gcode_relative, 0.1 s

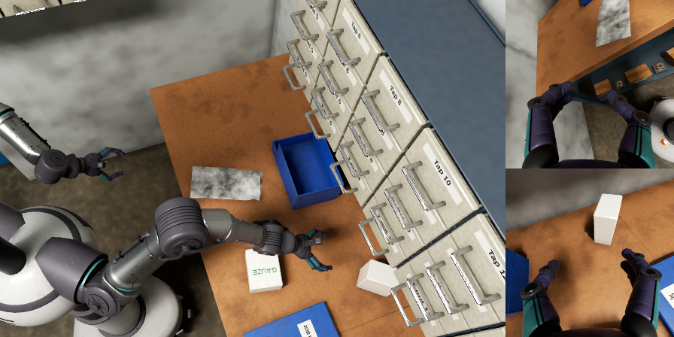R 310 -557 995, 36 -73 -58, -90 -44 0, 68, tips 0 -40 96, 8 40 97, -8 40 97. L 299 1 982, 64 -47 -61, -77 -35 -53, 37, tips 0 25 96, 8 -23 97, -8 -24 97. Camera -27 -482 1983, 42 15 -90, 42 -91 4

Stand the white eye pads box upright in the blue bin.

T1 G91 G1 X2.0 Y-22.5 Z0.5 A-0.2 B0.0 C-1.1 S68.8
T2 G91 G1 X0.0 Y0.0 Z0.0 A0.0 B0.0 C0.0 S37.1
